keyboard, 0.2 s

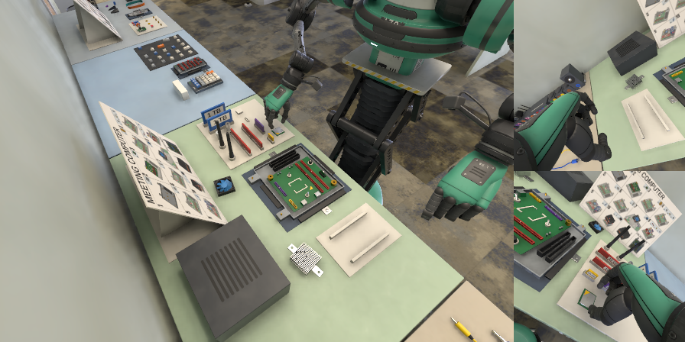R 44 661 735, 0 100 0, -82 0 -57, 22, tips 15 21 125, 15 72 125, 7 44 74, -10 40 66, -21 39 60. L 337 489 273, -1 100 0, 74 1 67, 24, tips 17 -20 107, 16 -74 108, 6 -44 74, -10 -40 66, -21 -39 59. Base. Camera 703, -4 79 61, 100 5 0

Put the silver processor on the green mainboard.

R> d1 f4
